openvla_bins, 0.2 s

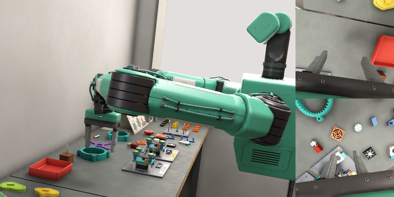R 18 102 1757, -11 98 15, 70 -3 71, 38. L -160 160 1232, -11 98 15, -96 -14 24, 80. Base. Camera 493, 10 -98 -15

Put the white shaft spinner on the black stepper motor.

131 137 160 127 121 127 89 128 128 128 128 128 128 186 128 128 128
